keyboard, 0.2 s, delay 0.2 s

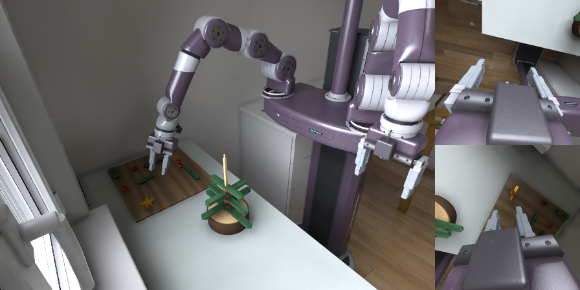R -245 568 794, -29 94 -16, -93 -24 26, 37. L 343 408 485, 0 100 0, -58 0 82, 94. Base. Camera 1529, -3 52 85, 100 6 0

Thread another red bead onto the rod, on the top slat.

R> a26 f10 w10 k3 e7 j2
